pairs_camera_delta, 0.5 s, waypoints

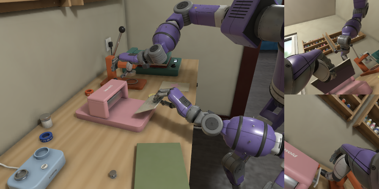R -117 -109 960, -50 64 59, -78 -63 2, 36, tips 15 21 124, 21 73 125, 4 72 125, -12 73 122. L 68 18 777, -72 9 69, 33 92 22, 0, tips 17 -38 123, 24 -52 126, 5 -51 125, -12 -49 122. Camera 1248, -4 -88 -47

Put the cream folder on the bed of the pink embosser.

R: position x=+0 y=+0 z=+0 grip=+1 thumb thumb_x=+0 thumb_y=+0 thumb_z=+0 index index_x=+0 index_y=+0 index_z=+0 middle middle_x=+0 middle_y=+1 middle_z=+0 ring ring_x=+0 ring_y=+0 ring_z=+0 | L: position x=-30 y=+0 z=+10 rotation rx=-0.4 ry=+0.7 rz=+0.5 thumb thumb_x=-2 thumb_y=-16 thumb_z=-6 index index_x=-4 index_y=+14 index_z=-7 middle middle_x=+0 middle_y=+2 middle_z=-1 ring ring_x=+1 ring_y=+6 ring_z=-3
